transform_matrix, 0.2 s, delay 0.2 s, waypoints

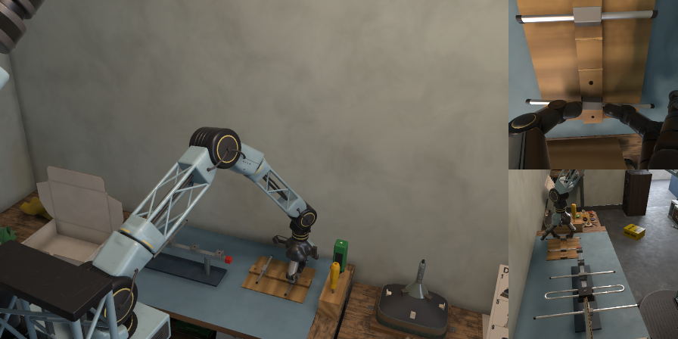R 776 -252 816, 2 0 -100, 100 2 2, 33, tips 0 -30 157, 30 124 157, 0 27 160, -30 123 159. Camera -643 -759 2048, 79 39 -47, 45 -89 2
matrix: -0.018 1.000 0.025 0.776 1.000 0.018 0.001 -0.252 0.001 0.025 -1.000 0.816; gripper: 0.033; thumb: 0.000 -0.030 0.157; index: 0.030 0.124 0.157; middle: 0.000 0.027 0.160; ring: -0.030 0.123 0.159

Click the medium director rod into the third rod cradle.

matrix: -0.019 0.999 0.025 0.776 1.000 0.019 0.001 -0.251 0.001 0.025 -1.000 0.814; gripper: 0.027; thumb: 0.000 -0.024 0.157; index: 0.030 0.125 0.157; middle: 0.000 0.022 0.160; ring: -0.030 0.125 0.156
